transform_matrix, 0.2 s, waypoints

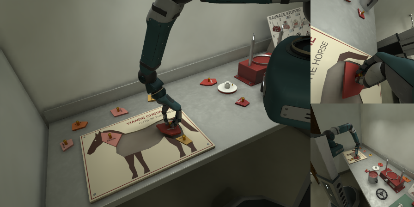R 496 -21 50, 9 28 -96, -93 -32 -18, 7, tips 15 34 125, 24 56 125, 6 56 125. Base. Camera 132 556 637, 49 -66 -57, -85 -51 -14
matrix: 0.360 -0.929 0.086 0.496 -0.904 -0.324 0.278 -0.021 -0.230 -0.178 -0.957 0.050; gripper: 0.007; thumb: 0.015 0.034 0.125; index: 0.024 0.056 0.125; middle: 0.006 0.056 0.125
base: 0.000 0.000 0.000

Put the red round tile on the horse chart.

matrix: 0.368 -0.926 0.083 0.495 -0.901 -0.332 0.279 -0.018 -0.230 -0.177 -0.957 0.045; gripper: 0.003; thumb: 0.016 0.037 0.124; index: 0.023 0.053 0.125
